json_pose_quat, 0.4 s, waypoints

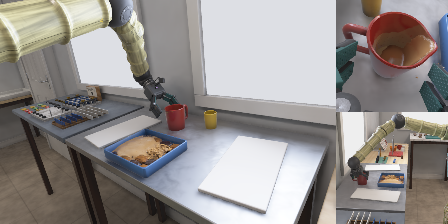R 859 -39 80, -3 -70 -71, -100 5 -1, 103. Base. Camera 193 -710 391, 67 68 -32, 68 -73 -12
{"arm": {"position": [0.859, -0.039, 0.080], "rotation": [0.273, 0.636, -0.672, 0.264], "gripper": 0.103}, "base": [0.000, 0.000, 0.000]}

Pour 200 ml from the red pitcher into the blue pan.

{"arm": {"position": [0.828, -0.031, 0.162], "rotation": [0.274, 0.636, -0.672, 0.264]}}
